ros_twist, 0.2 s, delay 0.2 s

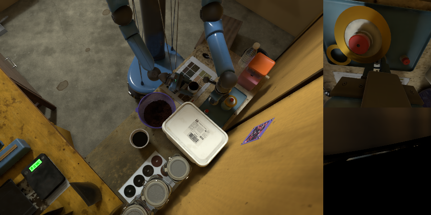R 490 116 35, 44 86 -26, -89 46 0, 55. L 568 223 25, 0 0 -100, 54 -84 0, 21. Base. Camera 882 -124 952, -33 6 -94, 18 98 0

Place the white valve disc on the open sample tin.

right_twist: {linear: {x: 0.000, y: 0.000, z: 0.000}, angular: {x: 0.00, y: 0.00, z: 0.00}}
right_gripper: {position: 0.045}
left_twist: {linear: {x: -0.020, y: -0.027, z: 0.144}, angular: {x: 0.00, y: -0.01, z: -0.31}}
left_gripper: {position: 0.000}
cmd_vel: {linear: {x: 0.000, y: 0.000}, angular: {z: 0.00}}
